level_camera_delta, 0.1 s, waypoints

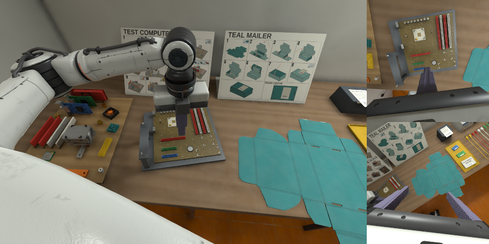R 320 141 110, 14 91 40, 71 19 -68, 128. L -6 397 297, 0 100 1, 99 -1 13, 0. Base. Camera 531, 0 77 64, 100 0 0

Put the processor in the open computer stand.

R500500500 L450494498500499501537 B500500500
